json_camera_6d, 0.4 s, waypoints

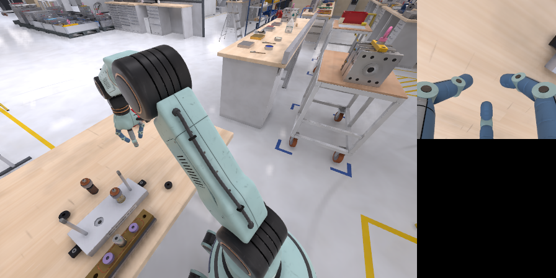R -325 3 705, -1 72 70, -51 60 -62, 43, tips 0 -29 146, 25 15 147, -25 15 147. Base. Head -66 45. Camera 1467, 0 -71 -70
{"arm": {"position": [-0.325, 0.003, 0.705], "rotation": [0.863, 0.358, -0.357, -0.505, 0.597, -0.623], "gripper": 0.043, "thumb": [0.000, -0.029, 0.146], "index": [0.025, 0.015, 0.147], "middle": [-0.025, 0.015, 0.147]}, "base": [0.000, 0.000, 0.000], "head": [-1.156, 0.777]}

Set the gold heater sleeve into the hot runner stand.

{"arm": {"position": [-0.229, -0.078, 0.816], "rotation": [0.863, 0.359, -0.356, -0.505, 0.602, -0.618], "gripper": 0.043, "thumb": [0.000, -0.030, 0.146], "index": [0.025, 0.015, 0.147], "middle": [-0.026, 0.015, 0.147]}, "base": [0.000, 0.000, 0.000], "head": [-1.156, 0.777]}
